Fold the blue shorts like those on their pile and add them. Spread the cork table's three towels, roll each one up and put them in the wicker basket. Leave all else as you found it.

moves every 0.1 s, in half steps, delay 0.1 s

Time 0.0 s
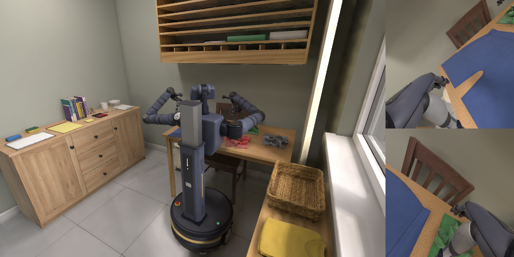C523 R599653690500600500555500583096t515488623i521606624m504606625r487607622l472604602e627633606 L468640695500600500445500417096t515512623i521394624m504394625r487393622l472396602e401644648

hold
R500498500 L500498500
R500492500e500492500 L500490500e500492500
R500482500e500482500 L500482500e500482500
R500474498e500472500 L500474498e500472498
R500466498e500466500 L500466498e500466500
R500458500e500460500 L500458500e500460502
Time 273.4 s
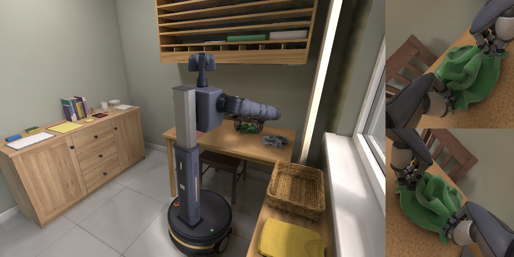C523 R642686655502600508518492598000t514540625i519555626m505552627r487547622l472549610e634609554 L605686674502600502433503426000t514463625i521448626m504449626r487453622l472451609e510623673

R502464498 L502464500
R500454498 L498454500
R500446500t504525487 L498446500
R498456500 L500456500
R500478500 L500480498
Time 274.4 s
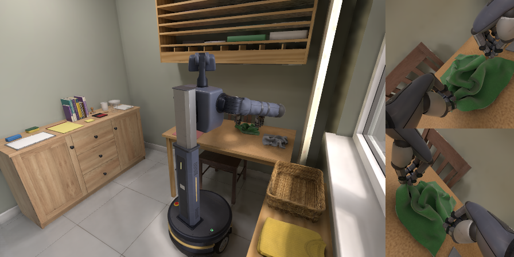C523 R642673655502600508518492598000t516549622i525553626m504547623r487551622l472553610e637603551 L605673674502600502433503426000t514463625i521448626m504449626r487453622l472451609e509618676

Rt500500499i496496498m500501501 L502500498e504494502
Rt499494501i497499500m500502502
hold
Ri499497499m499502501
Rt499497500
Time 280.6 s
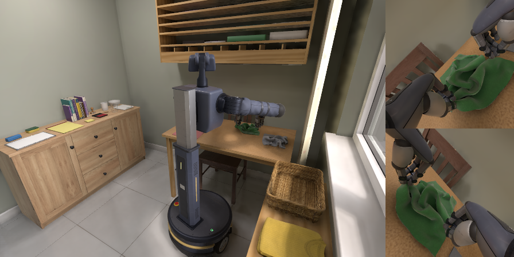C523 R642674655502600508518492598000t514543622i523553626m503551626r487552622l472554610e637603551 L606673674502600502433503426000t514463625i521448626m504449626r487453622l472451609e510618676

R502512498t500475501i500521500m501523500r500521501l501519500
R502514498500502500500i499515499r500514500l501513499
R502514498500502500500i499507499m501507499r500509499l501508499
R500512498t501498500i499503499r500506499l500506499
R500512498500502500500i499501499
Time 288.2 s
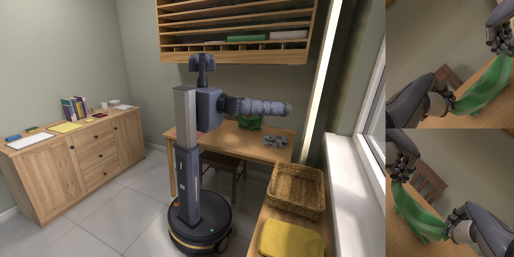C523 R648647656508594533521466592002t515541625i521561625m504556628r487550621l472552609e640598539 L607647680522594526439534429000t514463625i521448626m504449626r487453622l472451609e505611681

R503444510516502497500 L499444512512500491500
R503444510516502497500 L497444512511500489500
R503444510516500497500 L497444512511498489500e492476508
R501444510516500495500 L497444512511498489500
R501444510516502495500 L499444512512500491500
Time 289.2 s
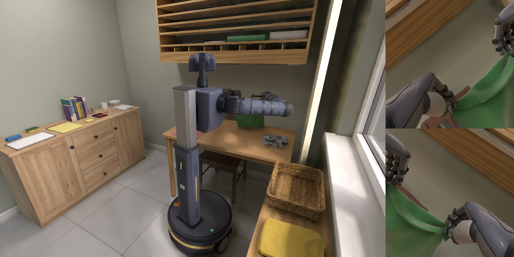C523 R649616663515580558519440578002t515542624i521562625m504556628r487550621l472552609e641597535 L606616687538580546449560439000t514462625i521448626m504449626r487453622l472451609e502602684

R497446512514502497500 L493448512512500491500
R491450514514502497500 L489450515510500492500
R487450515514500497500 L487450517510500492500
R487452515512500497500e499498514 L487452517510500492500
R489452515512502495500e499498516 L487450517510500492500
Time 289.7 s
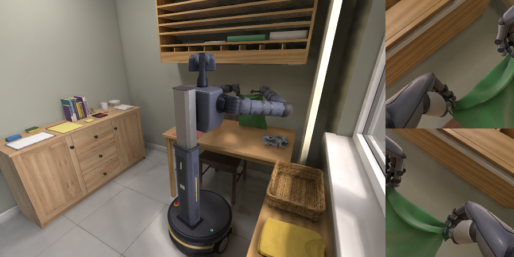C523 R647602667517571568518430569001t515543624i521562625m504556629r487550621l472552609e641598537 L604602691545571554454570445000t513462625i521448626m504449626r487453622l472451609e498597686

R489450515514502495500 L487450515510500492500e480480507
R487450517514500497500 L487452515510500492500e484480505
R489450515514500497500 L487452517512500491500e482480505
R489452515514502497500 L489452517512500491500
R487456517512502497500 L485454519510500492500
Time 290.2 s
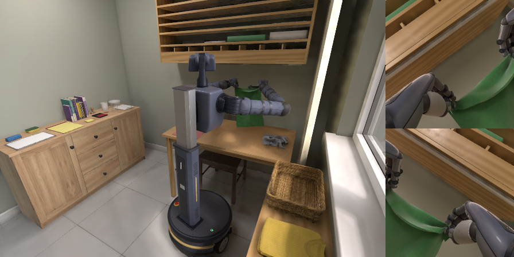C523 R645588671520562576516422560001t515543624i521562625m504557629r487550621l472552609e640598542 L601588696550562560460578453000t513462625i521448626m504448626r487453622l472451609e493592688

R477470525508502498500 L475468525
R464484536 L466486534502500498500
R458494540 L460494540
R458494540 L458496540
R460494538502502500500 L458494538502500500500e448496501
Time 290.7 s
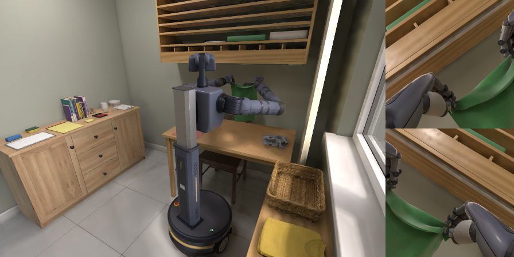C523 R637582680521558578516419556001t515543624i521562625m504557629r487550621l472552609e637600552 L593582705552558562463581455000t513462625i521448626m504448626r487453622l472451609e484590689

R460494538 L460494538e450492499
R460494538 L460494538502500498500e446492499
R462496536502502498500 L462496536
R475496523 L477496523
Re498490506
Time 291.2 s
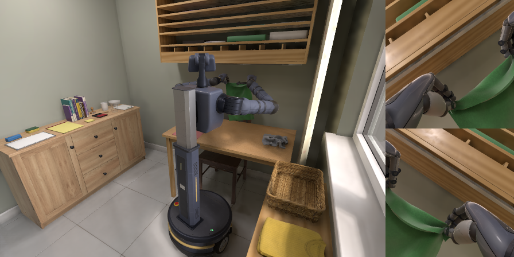C523 R626581690523557579516418555001t515543624i521562625m504557629r487550621l472552609e632602564 L582581715553557563463582456000t513462625i521448626m504448626r487453622l472451609e470589689

hold
L502498496
hold
R498500502
hold
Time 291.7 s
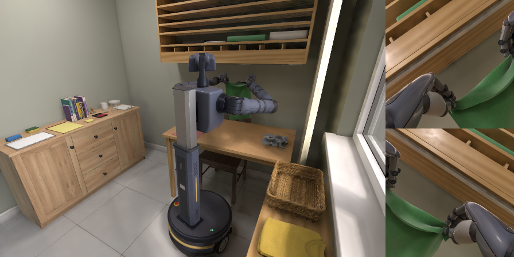C523 R626581690523557579516418555001t515543624i521562625m504557629r487550621l472552609e632601565 L582581715553557563463582456000t513462625i521448626m504448626r487453622l472451609e469589689

hold
hold
hold
hold
hold
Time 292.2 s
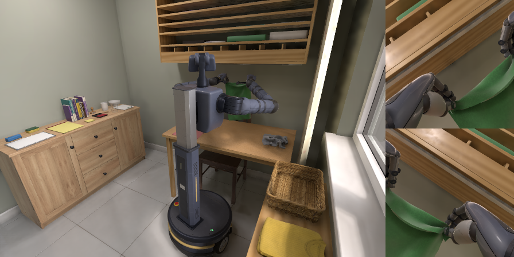C523 R626581690523557579516418555001t515543624i521562625m504557629r487550621l472552609e632601565 L582580715553557563463582456000t513462625i521448626m504448626r487453622l472451609e469589689

hold
hold
hold
hold
hold
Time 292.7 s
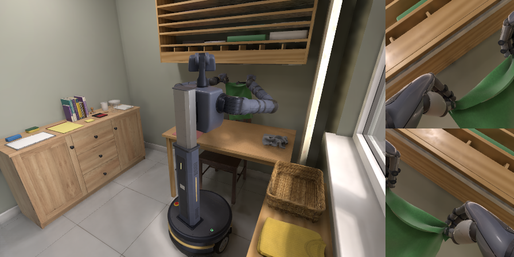C523 R626581690523557579516418555001t515543624i521562625m504557629r487550621l472552609e632601565 L582580715553557563463582456000t513462625i521448626m504448626r487453622l472451609e469589689

hold
hold
hold
hold
hold
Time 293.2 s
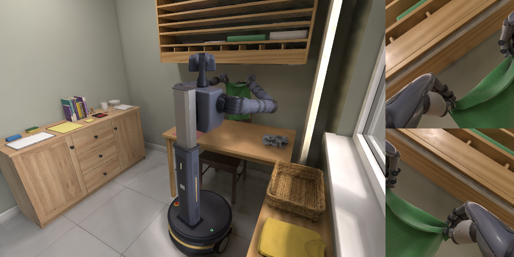C523 R626581690523557579516418555001t515543624i521562625m504557629r487550621l472552609e632601565 L582580715553557563463582456000t513462625i521448626m504448626r487453622l472451609e469589689

hold
hold
hold
hold
hold
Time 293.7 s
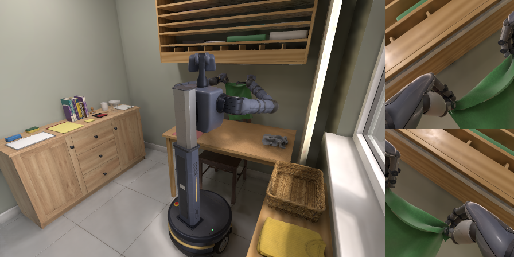C523 R626581690523557579516418555001t515543624i521562625m504557629r487550621l472552609e632601565 L582580715553557563463582456000t513462625i521448626m504448626r487453622l472451609e469589689

hold
hold
hold
hold
hold
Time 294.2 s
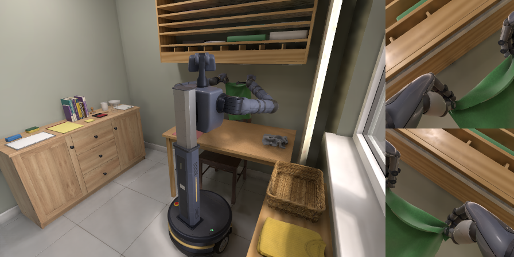C523 R626581690523557579516418555001t515543624i521562625m504557629r487550621l472552609e632601565 L582580715553557563463582456000t513462625i521448626m504448626r487453622l472451609e469589689

hold
hold
hold
R500500500 L500502500
Re498500500 Le500496500
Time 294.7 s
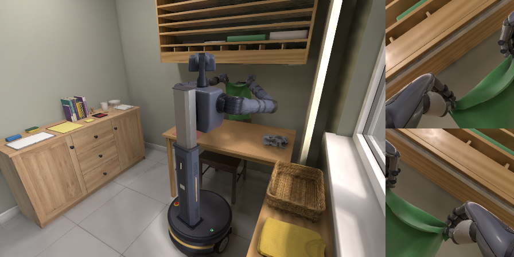C523 R626581690523557579516418555001t515543624i521562625m504557629r487550621l472552609e632601565 L582581715553557563463582456000t513462625i521448626m504448626r487453622l472451609e469589689

Re498498498 Le498492500
Re498496496 Le498488498
R500502498e496494496 Le498486498
Re496492494 Le498482498
Re496492494 Le496480498
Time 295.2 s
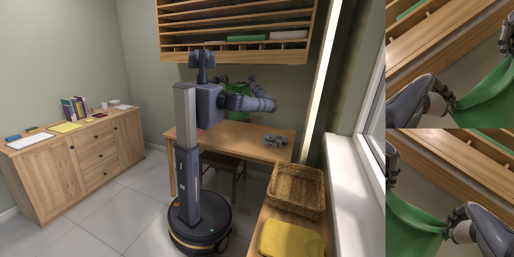C523 R626581690523557579516418555001t515543624i521562625m504557629r487550621l472552609e631600565 L582581715553557563463582456000t513462625i521448626m504448626r487453622l472451609e468587688

Re494492496 Le498480498
Re494490496 Le498478498
Re492490496 Le498480498
Re492490494 Le498480498
Re492488494 Le498478498
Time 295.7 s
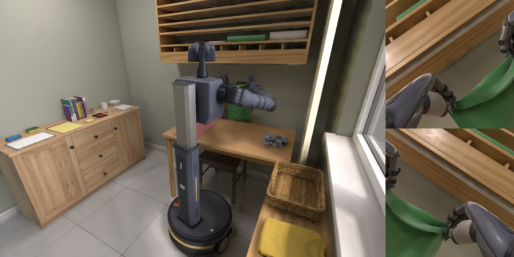C523 R626581690523557579516418555001t515543624i521562625m504557629r487550621l472552609e630597563 L582581715553557563463582456000t513462625i521448626m504448626r487453622l472451609e468581688

Re490490495 Le500478498
Re490488495 Le500478496
Re488488495 Le500476496
Re488488495 Le500474496
Re490490497 L500500498e500480498
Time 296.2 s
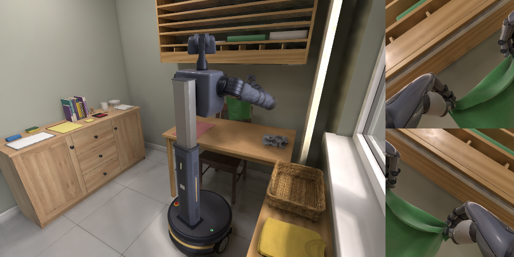C523 R626581690523557579516418555001t515543624i521562625m504557629r487550621l472552609e627593562 L582581715553557563463582456000t513462625i521448626m504448626r487453622l472451609e467575687

R500498500e492492498 L500498498e500486498
Re494494498 Le500490498
hold
hold
hold
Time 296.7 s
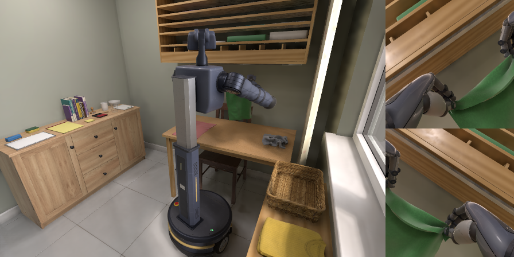C523 R626581690523557579516418555001t515543624i521562625m504557629r487550621l472552609e625591561 L582581715553557563463582456000t513462625i521448626m504448626r487453622l472451609e467571686

hold
hold
L500498500
R500504500 L500504502
R500516502500498502500 L502516506
R500530502498498502500 L502530506498500500500
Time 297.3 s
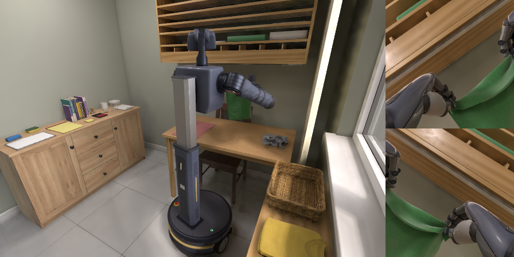C523 R626581690523557579516418555001t515543624i521562625m504557629r487550621l472552609e625592561 L582581715553557563463582456000t513462625i521448626m504448626r487453622l472451609e467571686

R500538500 L500540500496500502500
R496542490494500502500 L496542490496500504500
R485542475490500503500 L485542475492500506500e492504496
R478538463486500503500 L478540463488500509500e488500497
R476538457484500505500 L476540457489500511500e488502497
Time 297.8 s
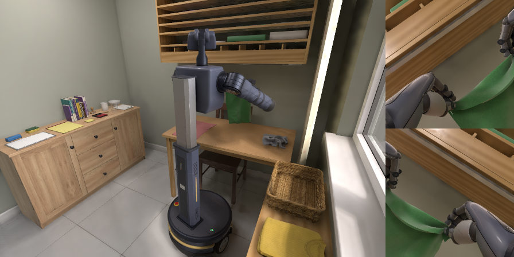C523 R625592688521561576517421559001t515543624i521562625m504557629r487550621l472552609e624596559 L581591714551561561461579453000t513462625i521449626m504448626r487453622l472451609e467574686

R476540457484500505500 L478542457489500511500e488502499
R478542461484500505500 L478540461489500511500e490502499
R478542461484500505500 L478540463487500511500e490506497
R476540461484500505500 L478540461487500511500
R476540459484500505500 L476540459487500511500
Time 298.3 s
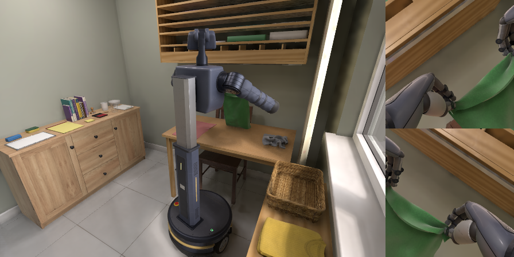C523 R618603677519572567520431569001t515543624i521562625m504557629r487550621l472552609e626596550 L575603702545572553454569445000t513462625i521449626m504448626r487453622l472451609e464575685

R476540459484500505500 L476540459489500511500
R478540461484500503500 L478540459489500511500
R478542461484500505500 L478540461489500511500
R478542461484500505500 L478542461487500511500
R476540461484500505500e507496482 L478542461487500511500
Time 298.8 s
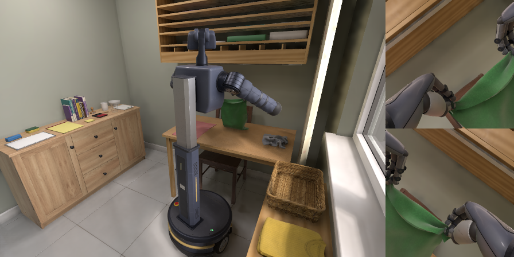C523 R612615665516582556523442578001t515543624i521562625m504556629r487550621l472552609e627598544 L568615691537582544448558437000t513462625i521449626m504448626r487453622l472451609e462579683

R476540461484500505500e507496484 L478542459487500511500e502506498
R478540461482500505500e503500484 L478540459489500513500
R476542461482498505500 L480540459489500511500
R478542461484498505500 L478542461487500511500
R478540461484500505500 L476542461487500511500
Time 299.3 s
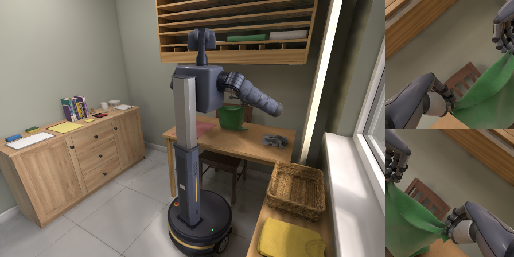C523 R605626654512590543524456586001t515543624i521561625m504556628r487550621l472552609e628598539 L562626680529590534443545431000t513462625i521449626m504449626r487453622l472451609e462581682

R476540461484500505500 L478540461489500511500
R476542461484500503500 L478542459489500511500
R476542461484500503500 L478542461487500511500
R478542461484500505500 L478542461487500511500
R478542461484500505500e499502488 L478542461487500511500e506512496
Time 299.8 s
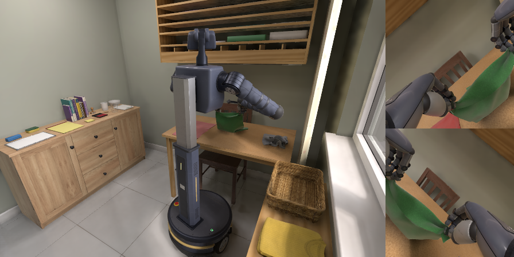C523 R599638643508595529526470592001t515543624i521561625m504556628r487550621l472552609e627601535 L555638669519595523439530427000t513462625i521450626m504449626r487453622l472451609e461586680

R476540461484500505500 L478542459489502511500e506512496
R478540461484500505500 L478540461489502511500e504514494
R476542461484500505500 L478542461487500511500t505468484i498515492e504518492
R478542461484500505500 L478542461487500511500e504518492
R478542461484500505500 L478542461489500511500e504518492
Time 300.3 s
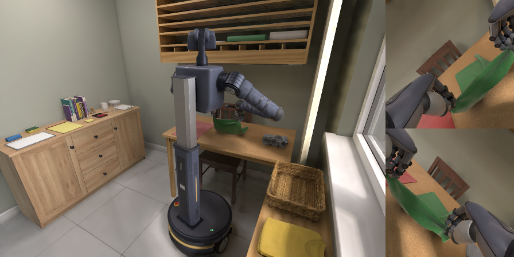C523 R592650632504599515527484595000t515543624i521561625m504555628r487550621l472552609e626602531 L549650657510599512436515424000t514460625i521454624m503448626r487453622l472451609e462590679

R476542461484500505500 L476542461489500511500
R476542461484500505500 L478542461489500511500
R476542461484500505500 L478542459487500511500
R478542461484500503500 L478542461487500511500
R478542461484500503500 L478542461489500511500
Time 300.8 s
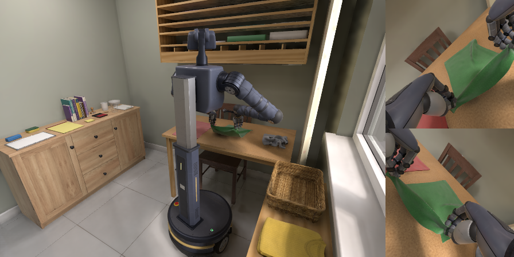C523 R586661621499600501527500596000t516543624i521561625m504555628r487550621l472552609e623605529 L542661646500600500436500424000t514460625i522455624m503448626r487453622l472451609e463596676

R476542461484500505500 L478542461489500511500
R478542461484500505500 L478542461487500511500e507516490
R478544461484500505500 L478542461487500511500e508516492
R478544461484500505500 L478542461489500511500e505518488
R480540467484500503500 L480540467488500509500e503516488
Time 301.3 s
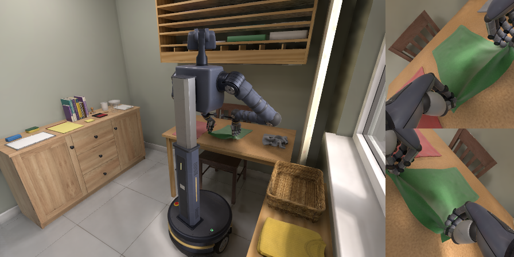C523 R579673610495599486527515595000t516543624i521561625m504555628r487550621l472552609e620609526 L536673635490599488436485424000t514460625i522455624m503448626r487453622l472451609e465601672

R489532485488500503500 L489534483490500506500
R498526498 L500526500494500504500
R504522506500498500500e498500506 L504522508500500500500
R506522508506498498500e498502500 L504522508506500496500
R506518508514500495500e493506488 L502518508512500491500
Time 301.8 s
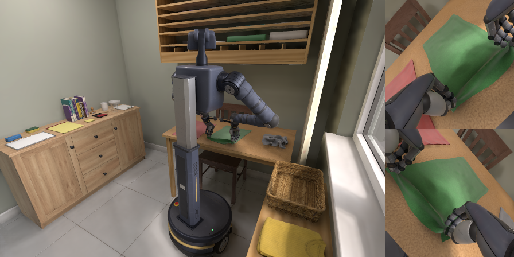C523 R577682605494597478526523594000t516544624i521561625m504555628r487550621l472552609e618611527 L534682631485597482437477426000t514460625i522455624m503448626r487453622l472451609e465604670

R502514506514502497500 L502514506512500491500
R502506502508502498500 L502506504508500494500
hold
hold
R502502500
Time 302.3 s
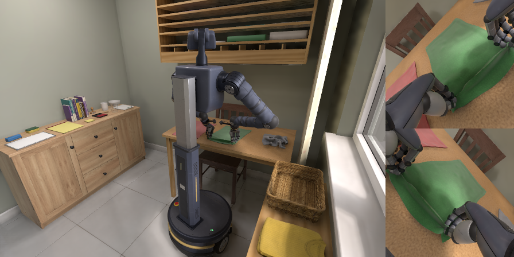C523 R578685607496599486527515595000t516544624i521561625m504555628r487550621l472552609e617612525 L534685633491599489436486424000t514460625i522455624m503448626r487453622l472451609e465606669

hold
R500502500506500498500t503526486i499487495m501487493r500502501l500502500 L498500500504500498500t504471486i497512494m501509495r500498500l500499500
R500500504518500495500t501509495i499497499m500500497r500510502l498508501 L500500502513500489500t503487494i499498500m501497498r500492501l498491502
R498500502528500493500t499483500i500511500m500515498r500519501l499521501 L500502500521500481500t501513499i500479502m500479501r498474502l498475502
R494502494530500492500t499472501i500517501m501527500r500522500l500524500 L496502494523500481500t501525501i499472502m501476501r499473501l500473500
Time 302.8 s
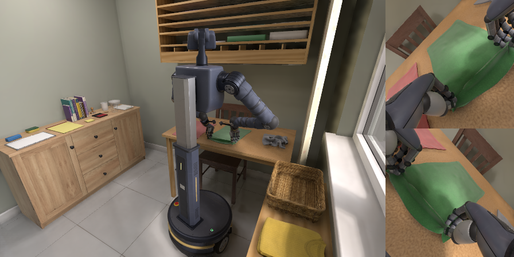C523 R578685608498600492527509596000t516544624i521562625m503555627r487553622l471555610e616613523 L535685633494600494436492424000t514459624i522453625m503446626r487450622l471449610e464607668

R489504489530500492500t499468501i500518500m501522498r501520499 L492504490523500481500t501528501i500473500m501482499r501477499e495520480
R487504487530500492500t500481500i500510500m501511498l501510499 L491504488523500481500i498477497m500490498r502490498
R489504487526500493500t500494500i500503500m500502499l501505499 L494504490519500483500t500507500i498484497m500496499r501495499l501494499
R491502488518500495500i500499500m500499500 L494500490513500487500
R489500489510500497500 L494498490508500492500i500502501r500499500
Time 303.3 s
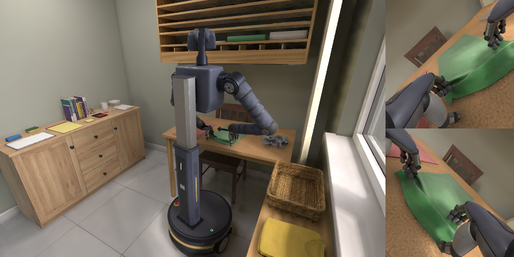C523 R576685606505598518527481594052t515514624i521581625m504580625r488580622l472581609e610616510 L534686632512598514437519425052t515486624i520417624m504421625r488421622l472421610e462612662

R490500491 L494500492i501506502
R492500492500500500500 L496500496500500502500i501507502
R492502492498500500500 L496500496498500502500
R492502490496500500500t501497500 L496498494498500502500
R492500490e506496504 L496498494498500502500
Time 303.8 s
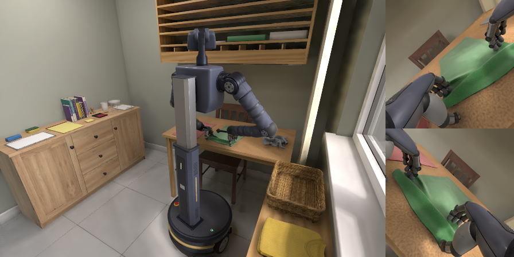C523 R574685604506597522527477594049t514516624i521579625m504579625r488580622l472582609e608617507 L532685630515597517437523426050t515486625i521420625m504421625r488420622l472418609e461613660

R494500492496500502500e506496504 L496500494496500502500
R494500492t501497500 L496500494
R494500492498500500500 L496500494498500502500
R492498492498500500500 L496498494498500502500
R492500490496500500500 L496498492498500502500
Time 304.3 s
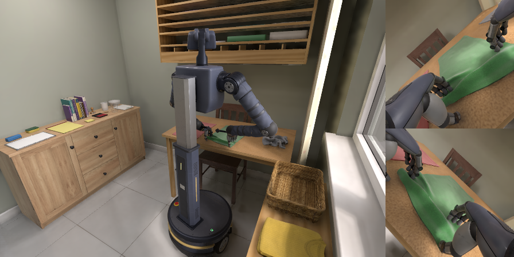C523 R572685602505598519527480594051t515514624i521579625m504579625r488580622l472582609e608616507 L531685628513598515437520425050t515486625i521421625m504421625r488420622l472418609e461613660

R491500488496500500500t501499501 L494500492498500502500
R492500490t500501500 L494502492498500502500
R496500494t500501500
L498500498
hold
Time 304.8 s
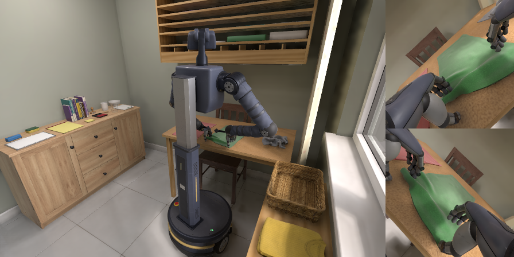C523 R570685599505598517527482595050t515514624i521579625m504579625r488580622l472582609e608616506 L530685627511598514436518425050t515486625i521421625m504421625r488420622l472418609e460613660

Rt499500500
L500494500496498504500
L500480502485498511500
L498470500477500517500e502474530
L492476490475500521500e503476528
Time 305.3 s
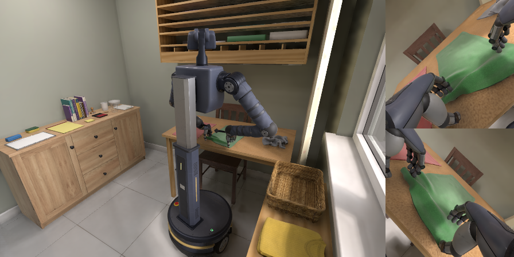C523 R570685599505598517527482595050t515514624i521579625m504579625r488580622l472582609e608616506 L529682626506600506436508423050t515486625i521421626m504421625r488420622l472418609e460612661

L485490485477500519500
L489506489481500515500
L496516496487500511500
L500520504
L504518508498500502500
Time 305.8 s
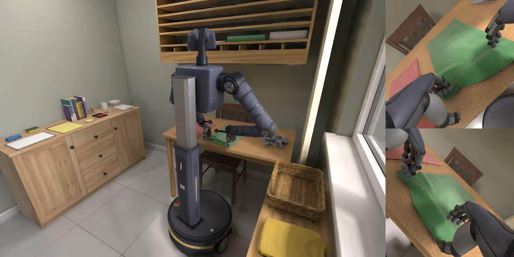C523 R570685599505598517527482595050t515514624i521579625m504579625r488580622l472582609e608616506 L526683624492599489437486424050t515486625i521421626m504421625r488420622l472418609e460608665

L507510514
L511504517
L511502517
L509502518
L509502520
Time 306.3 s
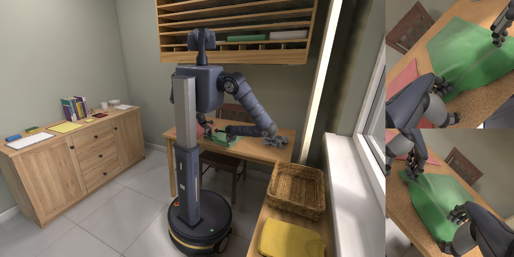C523 R570685599505598517527482595050t515514624i521579625m504579625r488580622l472582609e608616506 L529685627491599489437486424050t515486625i521421626m504421625r488420622l472418609e461608666

L511502519
L511502517e508492510
L509502514
L504502508
hold
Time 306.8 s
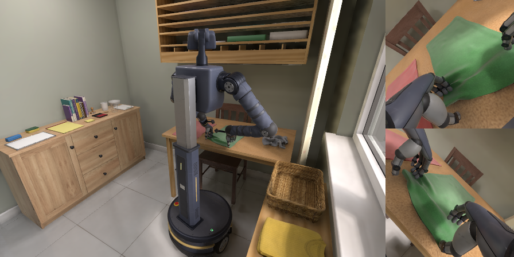C523 R570685599505598517527482595050t515514624i521579625m504579625r488580622l472582609e608616506 L531685632491599489437486424050t515486625i521421626m504421625r488420622l472418609e462606668

L500500500
hold
L500496498i500499500
L500488492
L497480486
L495474476
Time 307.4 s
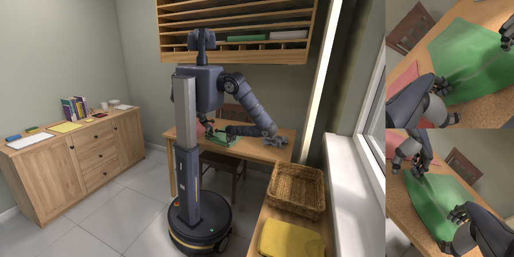C523 R570685599505598517527482595050t515514624i521579625m504579625r488580622l472582609e608616506 L531684631491599489437486424050t515486625i521420625m504421625r488420622l472418609e462606668

L492478470
L492492466
L493508472
L495522482
L500526492
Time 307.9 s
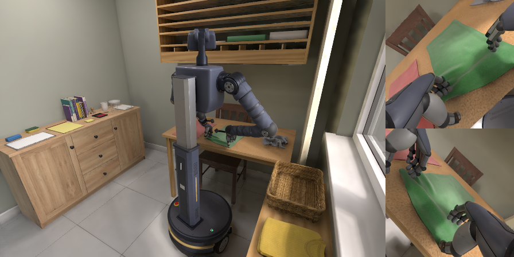C523 R570685599505598517527482595050t515514624i521579625m504579625r488580622l472582609e608616506 L529682624491599489437486424051t515486625i521420625m504421625r488420622l472418609e462608666

L500522496e508504498
L496514496
L492506490
L485502487
L483502485i500501500
